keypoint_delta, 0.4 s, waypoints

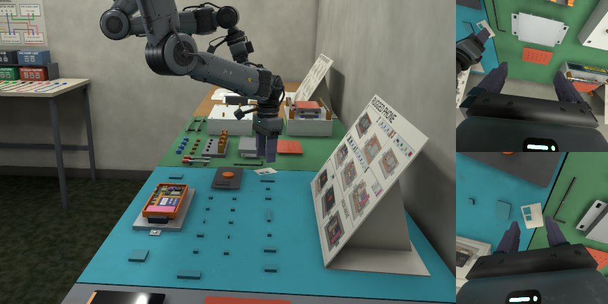R 117 403 1205, 0 100 0, -41 0 91, 52. L 72 201 1416, 34 94 -3, 8 0 100, 94. Base. Camera 458, 0 31 95, 100 -1 0

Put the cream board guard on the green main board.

R501544501501500501500500501 L500500500499501499499500499 B500500500
